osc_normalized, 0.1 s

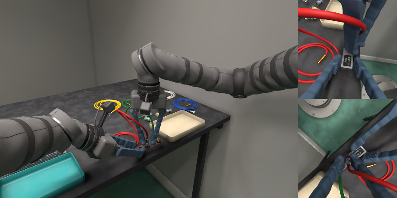R 474 -235 51, 0 0 -100, 82 58 0, 14. L 500 -201 25, -31 -75 -59, -92 38 0, 27. Camera 234 183 396, 46 -80 -39, -86 -50 1

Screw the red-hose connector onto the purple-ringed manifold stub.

[0.005, 0.004, 0.000, 0.000, 0.000, -0.161, 1.00, 0.000, 0.000, 0.000, 0.000, 0.000, 0.000, 0.73]
